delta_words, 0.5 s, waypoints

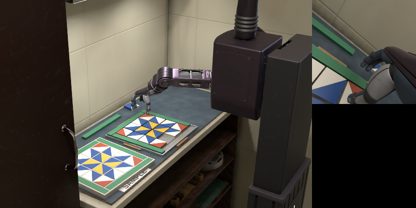R -54 870 1780, -8 100 4, -79 -9 61, 55, tips 13 5 105, 20 73 106, 5 73 105, -8 34 55, -18 33 50. Base. Camera 933, 0 43 90, 100 -1 0

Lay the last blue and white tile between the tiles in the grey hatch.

R left 45 down 11 away 117 tipnear 2 cw 4 tipright 4t500500500i500500500m500500500r500500500l500500500 B500500500
